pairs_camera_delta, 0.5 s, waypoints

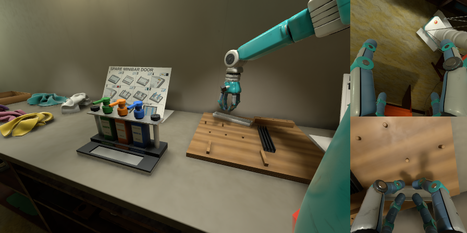R 247 -39 646, -1 92 39, -7 -39 92, 22, tips 0 -18 123, 18 0 123, 0 18 123, -17 0 123. L -403 -47 -149, 0 92 39, 70 -28 66, 126, tips 0 73 123, 73 0 123, 0 -73 123, -73 0 123. Base. Head -46 23. Camera 1115, 0 -92 -39

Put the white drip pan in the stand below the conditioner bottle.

R: position x=+28 y=+5 z=+20 rotation rx=+0.5 ry=+1.4 rz=+0.6 grip=+1 thumb thumb_x=+0 thumb_y=+0 thumb_z=+0 index index_x=+0 index_y=+0 index_z=+0 middle middle_x=+0 middle_y=+0 middle_z=+0 ring ring_x=+0 ring_y=+0 ring_z=+0 | L: position x=+0 y=+0 z=+0 | base forward=+0 left=+0 turn_left=+0.0 | head pan=+0.2 tilt=+0.0
